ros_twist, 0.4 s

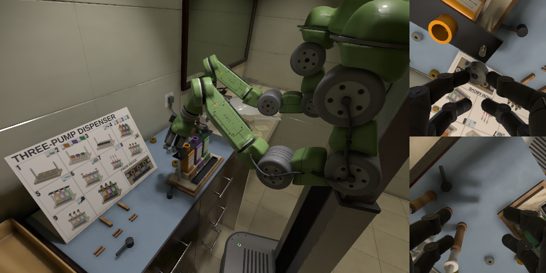R 448 -296 184, 0 0 -100, -58 81 0, 60, tips 18 -38 146, 18 38 146, -18 38 146, -18 -38 147. L 515 55 212, 42 -7 -90, -21 96 -17, 17, tips 18 16 147, 18 -17 147, -18 -14 146, -18 12 146. Base. Camera 287 656 650, 15 -84 -52, -97 -22 8

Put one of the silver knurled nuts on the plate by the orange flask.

right_twist: {linear: {x: 0.000, y: 0.000, z: 0.000}, angular: {x: 0.00, y: 0.00, z: 0.00}}
right_gripper: {position: 0.060}
right_thumb: {thumb_x: 0.000, thumb_y: 0.000, thumb_z: 0.000}
right_index: {index_x: 0.000, index_y: 0.000, index_z: 0.000}
right_middle: {middle_x: 0.000, middle_y: 0.000, middle_z: 0.000}
right_ring: {ring_x: 0.000, ring_y: 0.000, ring_z: 0.000}
left_twist: {linear: {x: -0.003, y: 0.001, z: -0.001}, angular: {x: 0.00, y: 0.00, z: 0.00}}
left_gripper: {position: 0.014}
left_thumb: {thumb_x: 0.000, thumb_y: 0.000, thumb_z: 0.000}
left_index: {index_x: 0.000, index_y: -0.004, index_z: 0.000}
left_middle: {middle_x: 0.000, middle_y: -0.002, middle_z: -0.001}
left_ring: {ring_x: 0.000, ring_y: 0.002, ring_z: -0.001}
cmd_vel: {linear: {x: 0.000, y: 0.000}, angular: {z: 0.000}}
